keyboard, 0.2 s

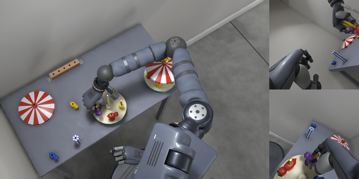R -121 1311 390, 17 97 -15, -84 6 -54, 11, tips 15 28 124, 15 63 125, 7 45 63, -10 43 56, -22 42 51. L -36 1286 171, -79 60 -15, 62 75 -24, 25, tips 16 -19 107, 17 -75 107, 6 -43 74, -10 -40 66, -21 -39 59. Base. Camera 2216, 4 94 35, 100 -4 0

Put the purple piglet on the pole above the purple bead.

R> f1 thumb -1 -10 2 index -1 9 2 L> x1
